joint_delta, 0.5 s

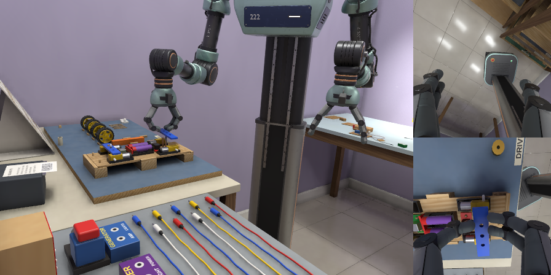R joints -5 10 110 10 -105 -147, 386 -279 105, 0 0 -100, -87 49 0, 18, tips 0 -19 130, 12 16 131, -12 16 131. L joints -28 8 137 7 -109 96, 257 255 147, 0 0 -100, 0 -100 0, 126, tips 0 75 145, 12 -74 147, -12 -74 147. Torso joints 934. Base. Camera 1267 310 379, -87 -42 -27, -44 90 4

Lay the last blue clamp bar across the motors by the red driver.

R499501492506510499485t500504498i500496498m500498499 B500500500
